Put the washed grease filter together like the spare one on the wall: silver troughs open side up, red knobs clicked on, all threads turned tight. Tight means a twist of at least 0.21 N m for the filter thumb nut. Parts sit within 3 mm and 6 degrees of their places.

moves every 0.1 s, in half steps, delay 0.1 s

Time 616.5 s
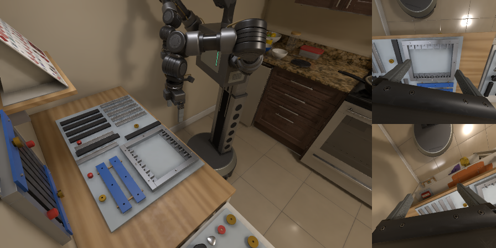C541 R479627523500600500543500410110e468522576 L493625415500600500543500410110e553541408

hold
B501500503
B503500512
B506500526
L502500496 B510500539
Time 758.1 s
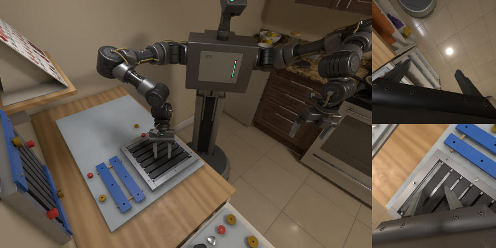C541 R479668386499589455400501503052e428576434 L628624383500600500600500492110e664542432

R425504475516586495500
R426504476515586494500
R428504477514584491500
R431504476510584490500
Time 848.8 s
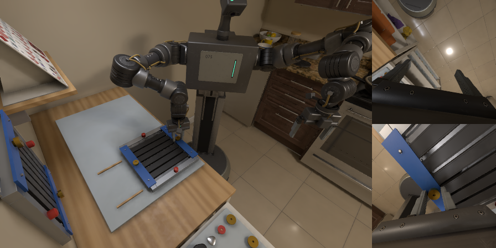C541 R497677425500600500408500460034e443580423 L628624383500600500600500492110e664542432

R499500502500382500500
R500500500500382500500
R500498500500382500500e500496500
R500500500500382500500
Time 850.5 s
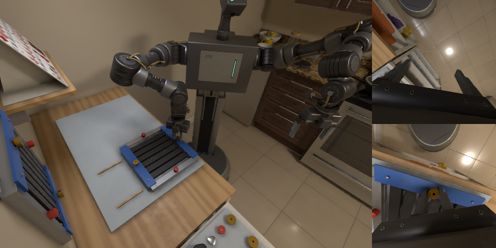C541 R497677425500600500595500469027e444578423 L628624383500600500600500492110e664542432

R500500500500548500490
R500500500500580500500
R500500500500602500500e503498499
R502500501500614500500
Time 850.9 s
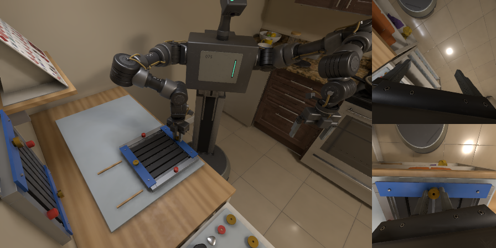C541 R497677425500600500576500436026e444579423 L628624383500600500600500492110e664541432

R502500501500618500500
R503500499500620500500
R503500499500620500500e503500499
R503500499500618500500
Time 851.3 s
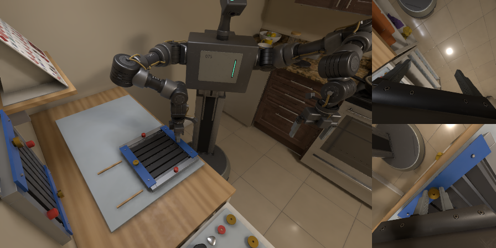C541 R497677425500600500504500400026e444579423 L628624383500600500600500492110e664541432

R501500498500618500500
R501500498498618499500e497500501
R502500496498620499500
R502500496498620499500
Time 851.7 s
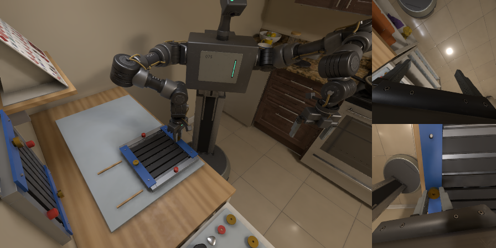C541 R497677425500600500430500429026e444580423 L628624383500600500600500492110e664542432

R502500496500620500500
R500500496500618500500e497500501
R500500496500618500500
R500500496497620501500
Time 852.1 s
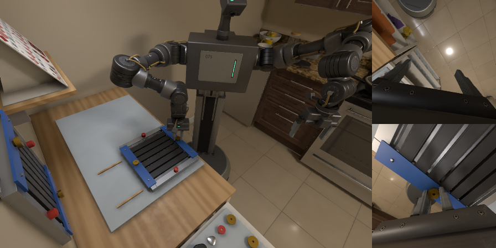C541 R497677425500600501400500493026e443580423 L628624383500600500600500492110e664542432

R500500496499618502500e501498498
R499500497499620502500
R499500497500620500500
R497500496500618500500
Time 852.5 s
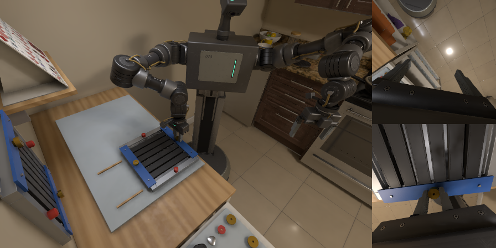C541 R497677425500600500436500577026e443580423 L628624383500600500600500492110e664541432

R497500496500618500500e502498501
R497500496499620502500
R498500499499618502500
R498500499500620500500
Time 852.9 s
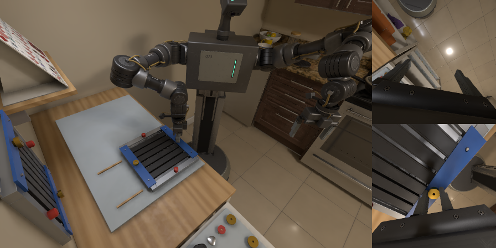C541 R497677425500600500513500599026e443581423 L628624383500600500600500492110e664541432

R498500499500620500500
R498500499500608500500e497498501
R498500499500588500500
R498500499500558500500
